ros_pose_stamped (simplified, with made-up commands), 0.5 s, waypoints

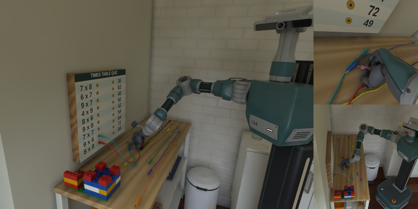R 538 -391 -5, 23 6 -97, 25 -97 0, 1, tips 18 34 105, 19 57 106, 7 44 72, -10 40 64, -21 39 58. Base. Camera 667 543 511, -24 -93 -26, -97 24 5
pose: {position: {x: 0.5377, y: -0.3914, z: -0.0054}, orientation: {x: -0.985, y: -0.126, z: -0.120, w: 0.016}}
gripper: {position: 0.0013}
thumb: {thumb_x: 0.0180, thumb_y: 0.0341, thumb_z: 0.1051}
index: {index_x: 0.0187, index_y: 0.0572, index_z: 0.1058}
middle: {middle_x: 0.0065, middle_y: 0.0437, middle_z: 0.0721}
ring: {ring_x: -0.0099, ring_y: 0.0400, ring_z: 0.0640}
little: {little_x: -0.0214, little_y: 0.0391, little_z: 0.0576}
base: {forward: 0.0000, left: 0.0000, turn_left: 0.000}

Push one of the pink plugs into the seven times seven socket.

pose: {position: {x: 0.5361, y: -0.3915, z: -0.0063}, orientation: {x: -0.985, y: -0.126, z: -0.120, w: 0.016}}
gripper: {position: 0.0000}
thumb: {thumb_x: 0.0200, thumb_y: 0.0545, thumb_z: 0.0938}
index: {index_x: 0.0227, index_y: 0.0384, index_z: 0.0948}
middle: {middle_x: 0.0066, middle_y: 0.0438, middle_z: 0.0664}
ring: {ring_x: -0.0099, ring_y: 0.0399, ring_z: 0.0598}
little: {little_x: -0.0207, little_y: 0.0395, little_z: 0.0537}
